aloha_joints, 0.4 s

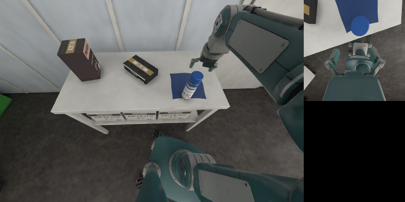R joints -15 -9 111 -2 63 10, 398 96 299, 25 4 -97, 9 -100 -2, 70. Base. Camera 2 178 625, 45 17 -88, 35 -94 0
[-0.260, -0.155, 1.942, -0.029, 1.105, 0.178, 1.00, 0.000, 0.000, 0.000]

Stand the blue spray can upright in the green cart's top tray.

[-0.236, -0.252, 2.184, -0.027, 0.685, 0.065, 1.00, 0.000, 0.000, 0.000]
